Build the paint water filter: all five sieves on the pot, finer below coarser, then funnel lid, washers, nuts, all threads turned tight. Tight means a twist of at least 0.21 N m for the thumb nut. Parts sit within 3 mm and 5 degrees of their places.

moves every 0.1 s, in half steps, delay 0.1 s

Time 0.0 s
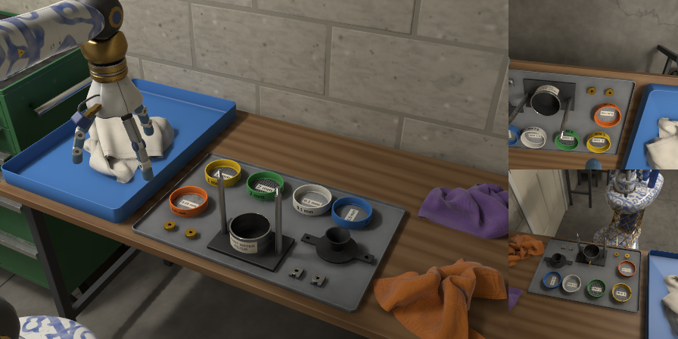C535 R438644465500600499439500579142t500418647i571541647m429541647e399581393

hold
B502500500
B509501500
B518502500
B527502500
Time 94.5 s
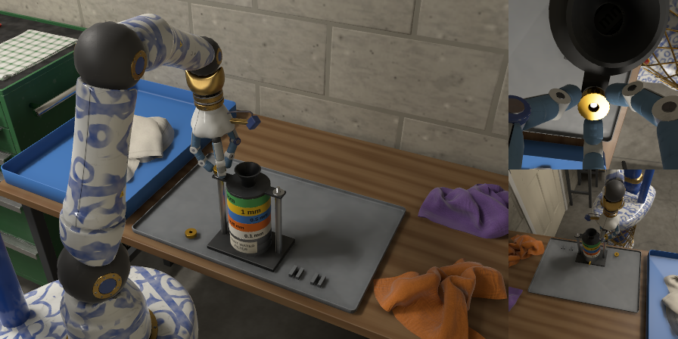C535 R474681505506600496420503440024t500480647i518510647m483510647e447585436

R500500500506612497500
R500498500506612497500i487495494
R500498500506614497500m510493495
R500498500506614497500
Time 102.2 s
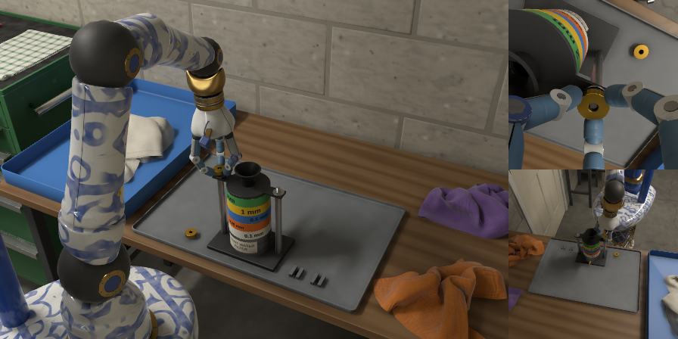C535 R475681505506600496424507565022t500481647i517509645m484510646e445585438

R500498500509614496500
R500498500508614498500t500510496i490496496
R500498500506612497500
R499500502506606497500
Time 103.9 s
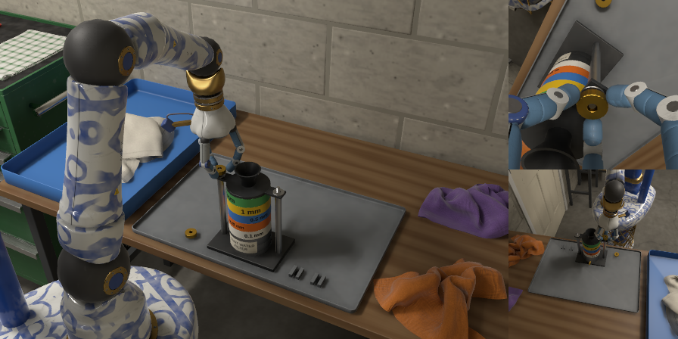C535 R474681505506600496533502594028t500478647i518511646m481511647e443584438

R501490498494388503500t500499500
R501494498494388503500m499501500
R500498500491388504500i501500501
R500500500491390504500i501501501
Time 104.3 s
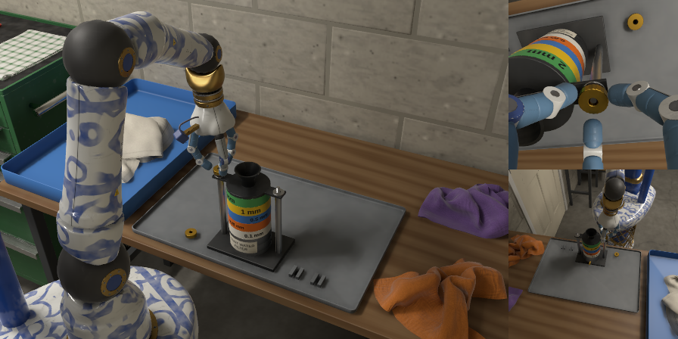C535 R474679505506600497454506589031t500476646i520512646m479512646e443584437

R500500500494388503500
R500502500494386503500
R500504500494386503500t500499500
R502508501494386503500
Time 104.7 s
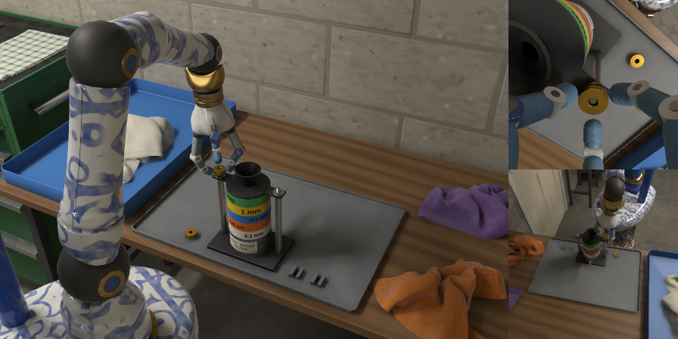C535 R474679504506600496404507526032t500476647i521512646m479512646e444584437

R501508498494388503500t500503500i498498500m502499500
R498506499492386502500t500505500i496497500m503498500
R500504500494396503500t500505500m504498500
R500502500496434503500t500505500i496498500m504498500
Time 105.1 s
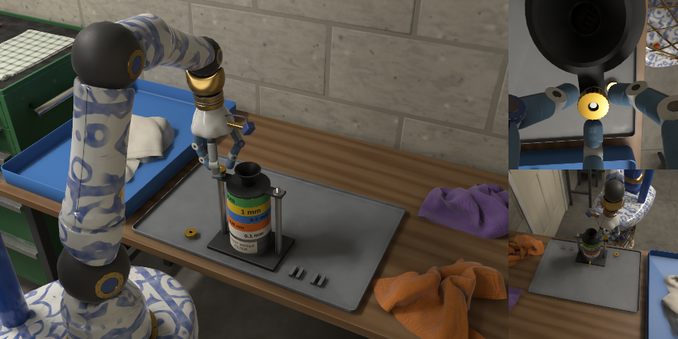C535 R474681505506600496416503446028t500478647i519511647m480511646e446585437

R500500500499484502500t500500499i500499500
R500500500503542499500t500503499i496497498m503499499
R500500500505588496500t500506497i492495496m507497497
R500500500506610497500t500510496i487493494m510494495
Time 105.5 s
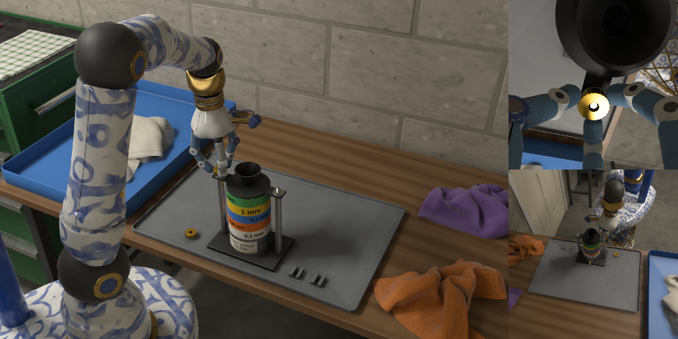C535 R474681505506600496426502433025t500479647i518510647m482510647e447585437

R500500500506612497500i488495495m509493495
R500500500506612497500m508492495
R500498500507614495500
R500498500507614495500i488496495
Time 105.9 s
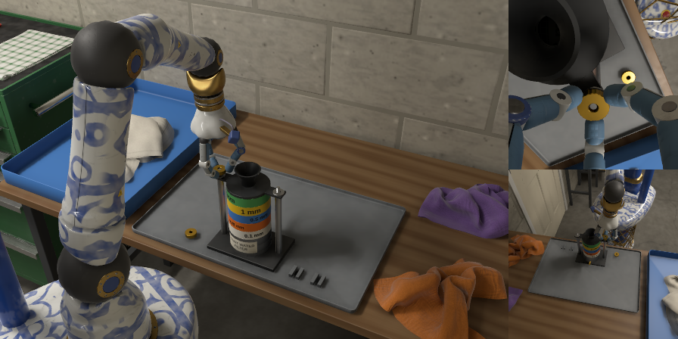C535 R475681505506600496400506507022t500481646i517509646m484510646e445585437

R500500500506612497500
R499500502508614498500
R499498502509614496500
R500498500507612495500
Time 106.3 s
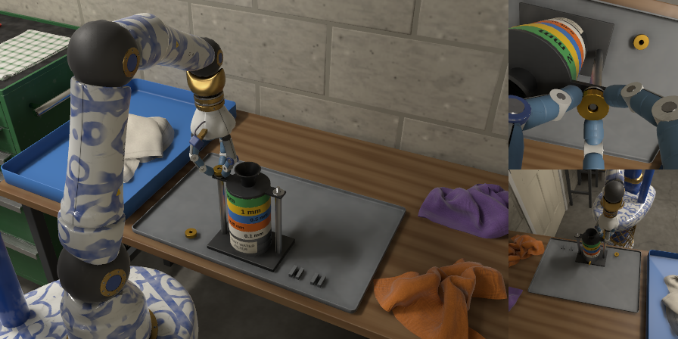C535 R474681504506600496440507580022t500481646i517509646m483510646e444584438

R500500500506614497500
R502500501506612497500
R500498500506606497500t500506498i492497497m507494497
R500498500504566497500t500502499i497499499m502498499
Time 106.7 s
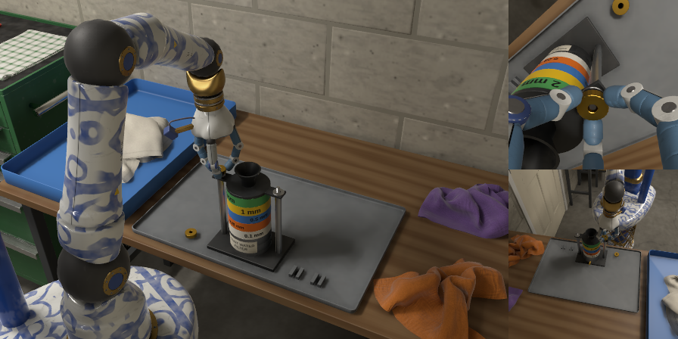C535 R474681505506600496518503598022t500481646i516509646m483510646e443584438

R500498500501518498500t500499500i501500500m500501500
R500496500497458501500t500499500i501500500m499501500
R500494500496414503500t500498500i501501500
R501492498494392503500t500498500i502501500m499501500
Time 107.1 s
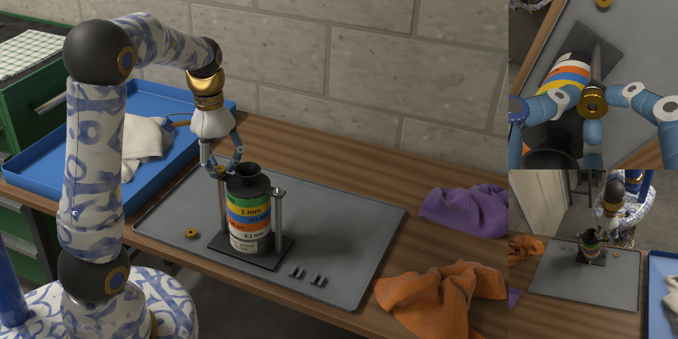C535 R474681505506600496533502594026t500479647i517510646m481511647e443584438

R501490498494386503500t500498499m499501499
R500494500494388503500t500498500i502501500
R500498500492388502500i502501500m499501500
R500500500492386502500
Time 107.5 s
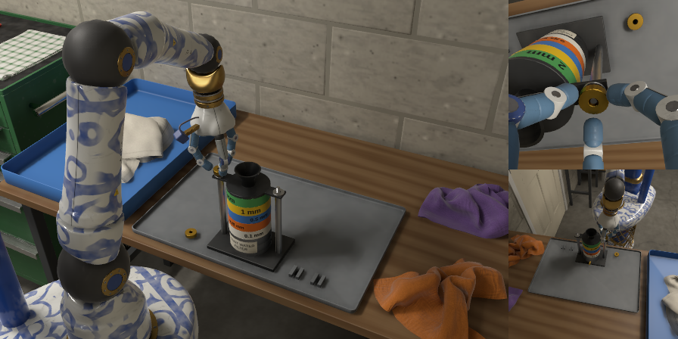C535 R474679505506600497455506589030t500476646i519511646m480511646e443584437

R500500500493386505500i501501500
R500502500493388505500m499500500
R500504500494386503500
R500506500494388503500
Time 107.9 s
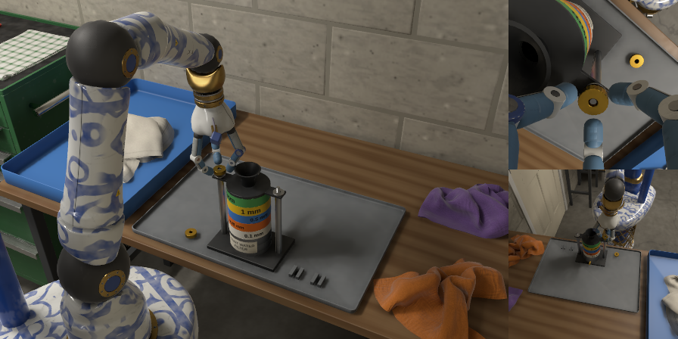C535 R474679505506600496404506526032t500476647i521512646m479512647e444584437

R500508500494388503500t500503500i498499500m502499500
R500508500494388503500t500505500i496498500m504498500
R500504500494394503500t500505500
R501500498495434502500t500505500i496497500m504498500
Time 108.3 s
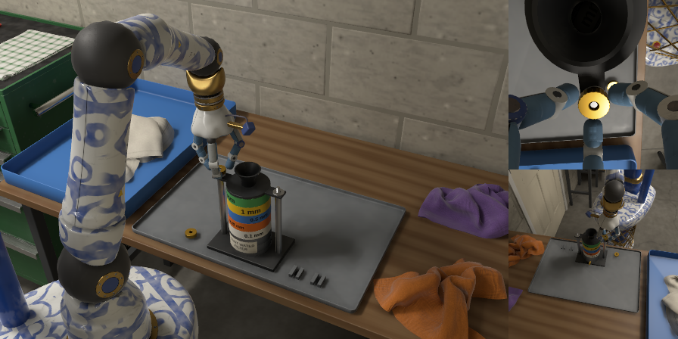C535 R474681505506600496416503446028t500478647i519511647m480511646e446585437

R501500498498482499500t500500499i500499500m504498500
R498500499504542497500t500503498i497497498m504498498
R500500500506586497500t500507497i492496496m508496496
R500500500506608497500t500511496i488495494m511494494
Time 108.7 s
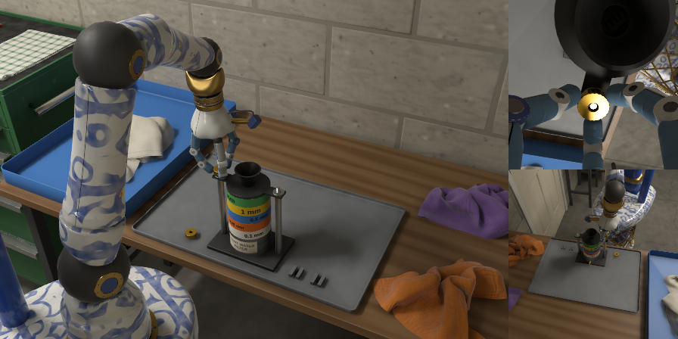C535 R474681505506600496425502434025t500479647i518510647m483510647e446585437

R500500500506612497500m510493495
R500500500508614498500m509492495
R500498500508612498500
R500498500507614495500
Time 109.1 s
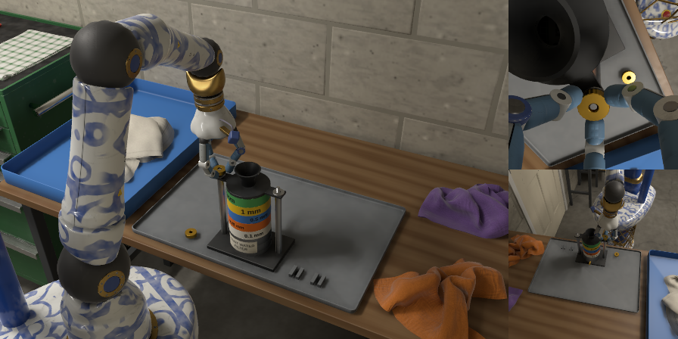C535 R475681505506600496400506508023t500481646i517509646m484511646e445585437

R499500502507614495500
R499498502506614497500
R500498500506614497500t500509496i489497496m509492495
R500500500506612497500
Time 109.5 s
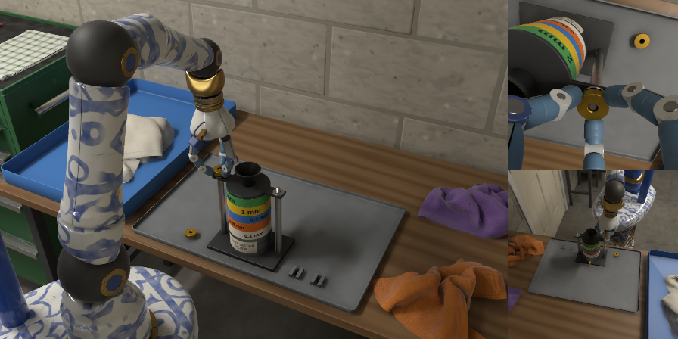C535 R474681505506600496440507580022t500481647i517509646m484510646e444584438

R500498500509612496500
R500498500507612495500
R500500500506606497500
R500500500505566498500m510491494
